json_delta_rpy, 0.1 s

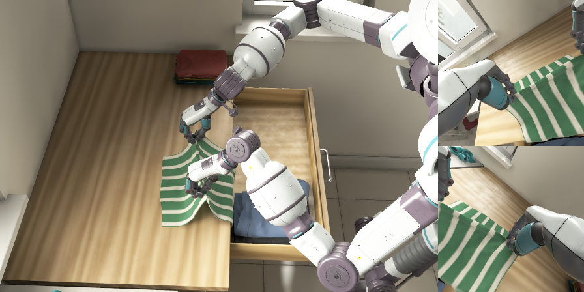R 740 -225 252, 0 0 -100, 99 11 0, 0, tips 22 55 151, 29 71 155, 5 66 152. L 716 2 249, 1 0 -100, -99 -12 -1, 0, tips 23 -55 150, 32 -70 154, 6 -67 152. Base. Camera 682 1061 1618, -1 -67 -74, -100 1 1

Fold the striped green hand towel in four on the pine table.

{"right": {"position": {"x": -4.4, "y": 0.7, "z": 11.5}, "rotation": {"roll": -0.1, "pitch": 0.1, "yaw": -0.4}}, "left": {"position": {"x": -3.4, "y": 0.8, "z": 11.3}, "rotation": {"roll": 0.2, "pitch": 0.1, "yaw": -0.4}}}
